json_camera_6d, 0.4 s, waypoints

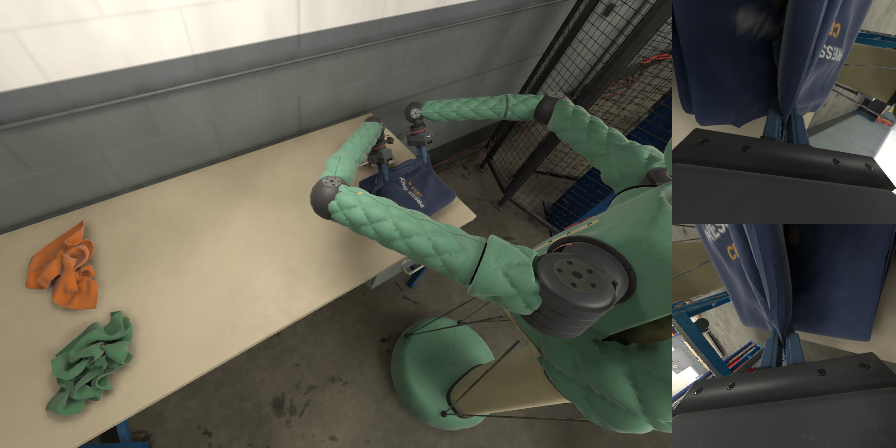R 384 -279 1352, 28 88 38, -49 -21 85, 7. L 201 -189 1269, 27 89 38, 49 21 -85, 9. Base. Camera 1828, 9 -56 -82
{"right": {"position": [0.384, -0.279, 1.352], "rotation": [-0.826, 0.418, -0.378, -0.492, -0.207, 0.846], "gripper": 0.007}, "left": {"position": [0.201, -0.189, 1.269], "rotation": [0.827, -0.415, 0.379, 0.492, 0.208, -0.845], "gripper": 0.009}, "base": [0.000, 0.000, 0.000]}

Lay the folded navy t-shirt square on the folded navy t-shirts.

{"right": {"position": [0.371, -0.294, 1.370], "rotation": [-0.826, 0.418, -0.377, -0.466, -0.133, 0.875], "gripper": 0.004}, "left": {"position": [0.187, -0.205, 1.289], "rotation": [0.827, -0.415, 0.379, 0.468, 0.136, -0.873], "gripper": 0.005}, "base": [0.000, 0.000, 0.000]}
